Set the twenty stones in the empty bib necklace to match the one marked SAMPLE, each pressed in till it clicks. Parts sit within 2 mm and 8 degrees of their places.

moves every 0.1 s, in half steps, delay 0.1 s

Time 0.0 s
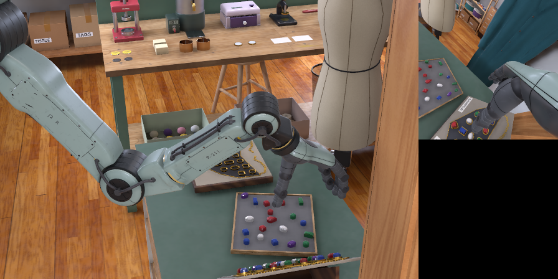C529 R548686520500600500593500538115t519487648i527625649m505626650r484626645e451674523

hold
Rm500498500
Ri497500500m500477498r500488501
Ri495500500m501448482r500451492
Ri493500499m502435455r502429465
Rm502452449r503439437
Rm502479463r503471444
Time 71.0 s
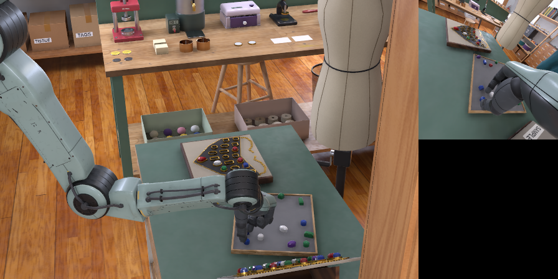C529 R518734549490599508549498587009t520536649i521576650m508552590r487548580e429689531

hold
R500508500
R500516500
R500520500
R500520500
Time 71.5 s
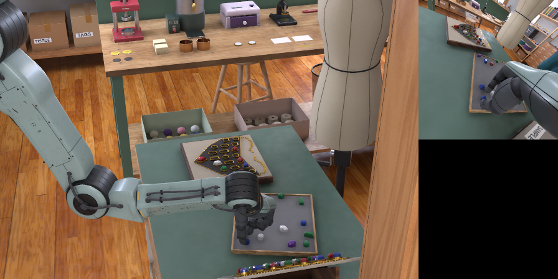C529 R518736549490599507549499587009t520536649i521576650m508552590r487548580e429689531

R500518500
R500512500
R500506500
hold
Rt499500500
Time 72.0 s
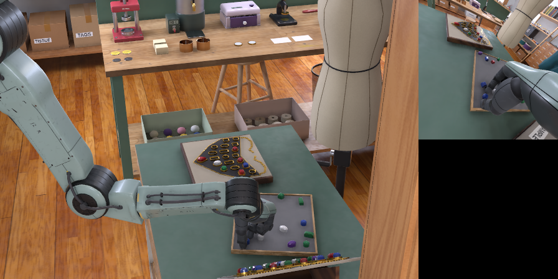C529 R518739549490599507549499587009t520536648i521576650m508552590r487548580e429689531

hold
hold
R498500500
R498498502
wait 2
R498502500
R500504500
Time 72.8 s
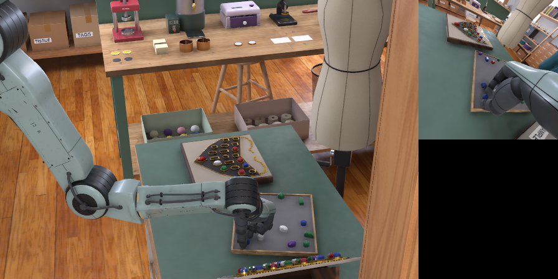C529 R518739549490599507549499587009t519536648i521576650m508552590r487548580e428689531

R500504500
hold
hold
Rt500503500i500496500
Rt500504500i500495500
Rt500504500
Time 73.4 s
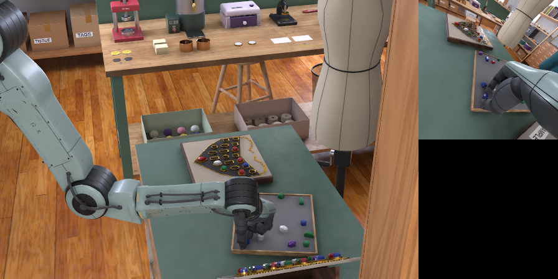C529 R517739549490599507549499587007t519537649i521574650m508552590r487548580e428689531

Rt500502500
Rt500503499i500497499m500500498r500500498
Rt500503499m500500496r500500497
R500502502t500504499r500500497
R500500502m500500497r500501497
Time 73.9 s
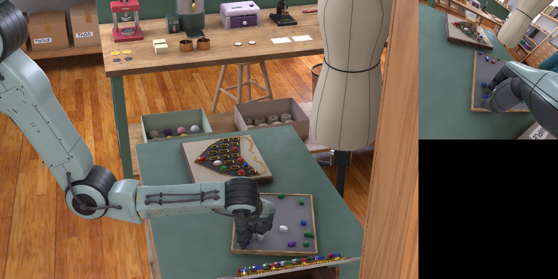C529 R517739549490599507549499587004t519539648i521570650m508553587r487548578e428689531

R500496500m500500498
R500490500
Rr500500499
R500496500
hold
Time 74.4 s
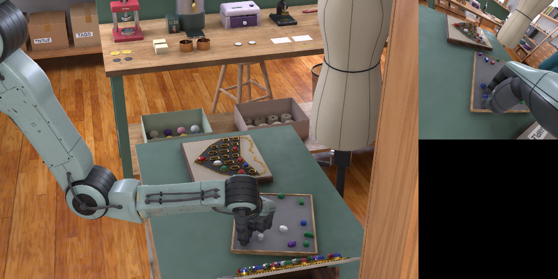C529 R517738549490599507549499587003t519539648i521571650m508553585r487549575e428689531

hold
hold
R500488500
R499476506
R502476528
R508484558
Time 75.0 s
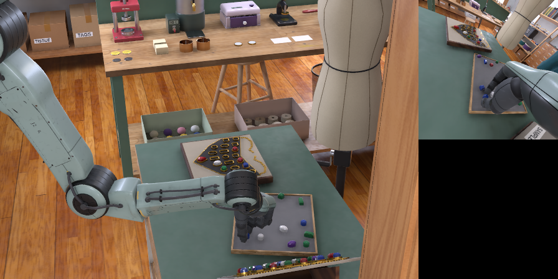C529 R518735550490599507549499587003t519539648i521571650m508553585r487549575e429689532

R512492589
R515498611
R515500622
R515498623
R514496620
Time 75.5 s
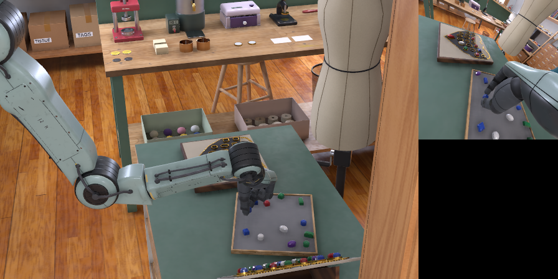C529 R521733578489599507549499587003t519539648i521571650m508553585r487549575e431688540

R514492620
R516482619
R516478617
R514484609
R512494598
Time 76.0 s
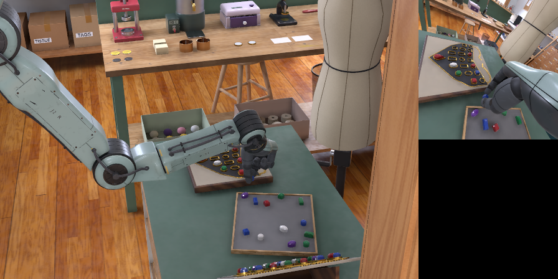C529 R525730611489599506549500587003t519539648i521571650m508553585r487549575e438684552

R509504572
R505510546
R502508520
R501502504
hold
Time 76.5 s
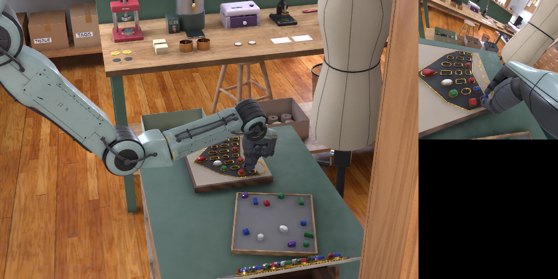C529 R527731625490599507549499587003t519539648i521571650m508553585r487549575e442679560

hold
R502508500
R502516500
R500516500
R500510500
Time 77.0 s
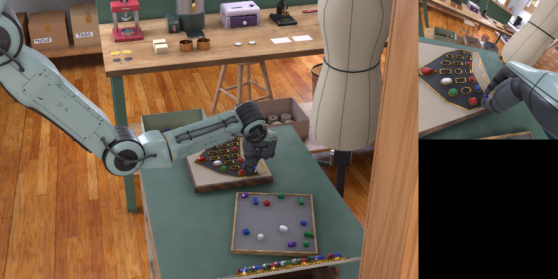C529 R527733625490599507549499587003t519539648i521571650m508553585r487549575e442679560

R500506500
R500504500
R500504500
hold
hold
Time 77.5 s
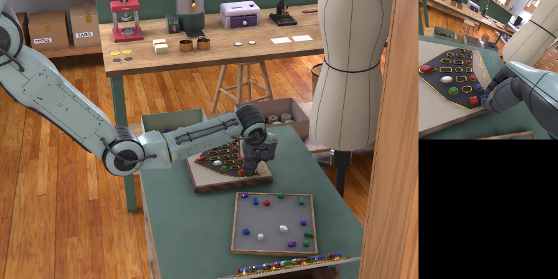C529 R527734625490599507549499587003t519539648i521571650m508553585r487549575e442679560

hold
Rt500501500i500499500
R500502500t499500500i500499500
Rt500499500i500501500
R500498500
R500494500t500499500i500502500
